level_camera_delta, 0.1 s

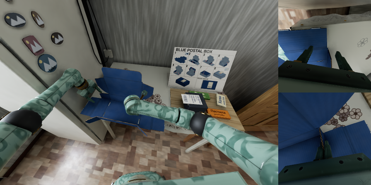R 11 553 346, 18 87 46, 94 -1 -34, 2. L -303 542 440, 28 95 11, 43 -22 88, 75. Base. Head -6 49. Camera 1335, 0 75 66, 100 0 0

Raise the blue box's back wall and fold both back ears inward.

R500510500498500497498 L526507500490498490500 B500500500
